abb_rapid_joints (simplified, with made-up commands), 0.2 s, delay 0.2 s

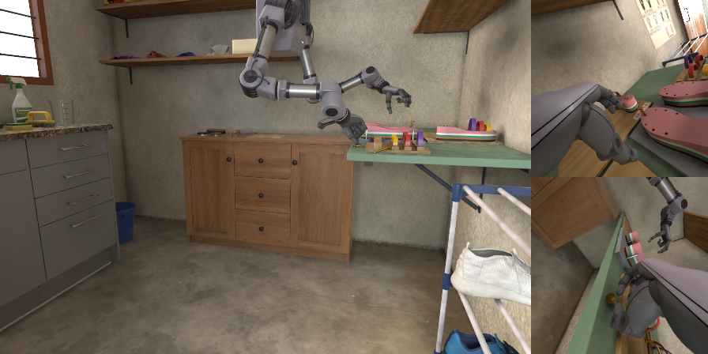R joints -17 29 107 76 -54 -101, 389 -277 874, 51 11 -85, 10 98 19, 5, tips 15 32 109, 22 61 110, 5 44 74, -11 40 66, -27 38 60. L joints 8 2 106 38 -66 -30, 551 159 1006, 25 -32 -92, -78 49 -38, 74, tips 15 -2 125, 25 -91 126, 5 -91 125, -11 -40 66, -27 -38 59. Torso joints 588. Base. Camera 446 -1718 1049, -29 93 -22, 95 30 0
T_ROB_R: MoveAbsJ [-16.9,29.1,106.5,75.7,-54.5,-100.6], v10, fine, tool0;
T_ROB_R: g_MoveTo 5.0;
T_ROB_R: Set_thumb [15.5,32.1,108.6];
T_ROB_R: Set_index [22.1,60.7,109.6];
T_ROB_R: Set_middle [5.0,43.5,74.0];
T_ROB_R: Set_ring [-11.3,40.1,65.8];
T_ROB_R: Set_little [-27.0,37.5,59.6];
T_ROB_L: MoveAbsJ [8.4,2.2,106.4,38.5,-66.2,-29.7], v10, fine, tool0;
T_ROB_L: g_MoveTo 73.9;
T_ROB_L: Set_thumb [15.1,-2.0,124.6];
T_ROB_L: Set_index [24.5,-90.9,125.5];
T_ROB_L: Set_middle [5.0,-91.0,125.4];
T_ROB_L: Set_ring [-11.3,-39.8,65.6];
T_ROB_L: Set_little [-27.1,-37.6,59.2];
Set_torso [588.1];
Set_base [0.0,0.0,0.0];

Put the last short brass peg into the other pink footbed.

T_ROB_R: MoveAbsJ [-16.4,28.0,104.1,76.3,-54.4,-103.1], v50, fine, tool0;
T_ROB_R: g_MoveTo 5.7;
T_ROB_R: Set_thumb [14.9,31.5,108.9];
T_ROB_R: Set_index [22.1,60.8,109.7];
T_ROB_R: Set_middle [5.0,43.6,73.9];
T_ROB_R: Set_ring [-11.3,40.1,65.2];
T_ROB_R: Set_little [-27.1,37.6,59.3];
T_ROB_L: MoveAbsJ [8.4,2.3,106.4,38.5,-66.2,-29.7], v10, fine, tool0;
T_ROB_L: g_MoveTo 74.2;
T_ROB_L: Set_thumb [15.0,-1.3,124.6];
T_ROB_L: Set_index [24.5,-91.0,125.5];
T_ROB_L: Set_middle [5.0,-91.2,125.4];
T_ROB_L: Set_ring [-11.4,-39.8,65.7];
Set_base [0.0,0.2,0.0];
